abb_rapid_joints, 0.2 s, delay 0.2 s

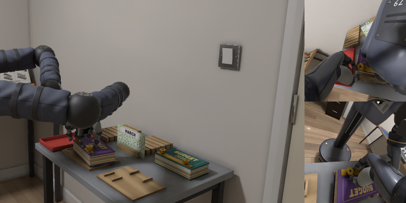R joints 81 31 -85 83 119 -96 -99, 470 -112 79, 0 1 -100, -89 46 0, 11, tips 15 29 124, 15 65 126, 6 44 70, -10 41 62, -22 39 56. L joints 98 7 -107 110 69 -101 141, 449 6 79, 0 -1 -100, -78 -62 0, 8, tips 15 -30 124, 15 -64 125, 6 -43 72, -10 -40 64, -21 -39 58. Torso joints 603. Base. Camera 104 -1150 482, 50 84 -21, 86 -51 4
T_ROB_R: MoveAbsJ [80.9,31.0,-84.7,82.6,118.7,-96.0,-99.4], vmax, fine, tool0;
T_ROB_R: g_MoveTo 10.5;
T_ROB_R: Set_thumb [15.0,28.6,124.4];
T_ROB_R: Set_index [15.1,64.6,125.6];
T_ROB_R: Set_middle [6.0,43.5,69.8];
T_ROB_R: Set_ring [-9.7,40.9,62.2];
T_ROB_R: Set_little [-21.8,39.2,56.3];
T_ROB_L: MoveAbsJ [98.2,7.4,-106.5,110.5,69.0,-101.4,141.2], vmax, fine, tool0;
T_ROB_L: g_MoveTo 8.4;
T_ROB_L: Set_thumb [15.3,-30.1,124.2];
T_ROB_L: Set_index [15.3,-64.3,125.3];
T_ROB_L: Set_middle [6.0,-42.8,72.4];
T_ROB_L: Set_ring [-10.0,-40.3,64.5];
T_ROB_L: Set_little [-20.8,-39.2,58.2];
Set_torso [603.5];
Set_base [0.0,0.0,0.0];

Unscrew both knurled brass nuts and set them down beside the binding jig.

T_ROB_R: MoveAbsJ [81.3,31.0,-84.4,82.8,119.0,-96.4,-98.8], vmax, fine, tool0;
T_ROB_R: g_MoveTo 10.2;
T_ROB_R: Set_thumb [15.6,28.8,124.8];
T_ROB_R: Set_index [14.8,64.7,124.9];
T_ROB_R: Set_middle [6.0,43.5,71.8];
T_ROB_R: Set_ring [-9.7,41.0,65.2];
T_ROB_R: Set_little [-20.8,39.3,58.7];
T_ROB_L: MoveAbsJ [98.6,7.6,-106.1,110.7,69.4,-101.8,140.9], vmax, fine, tool0;
T_ROB_L: g_MoveTo 9.4;
T_ROB_L: Set_thumb [15.6,-29.3,124.4];
T_ROB_L: Set_index [15.2,-64.4,125.3];
T_ROB_L: Set_middle [5.7,-43.1,74.0];
T_ROB_L: Set_ring [-10.1,-40.3,65.7];
T_ROB_L: Set_little [-20.6,-39.1,59.1];
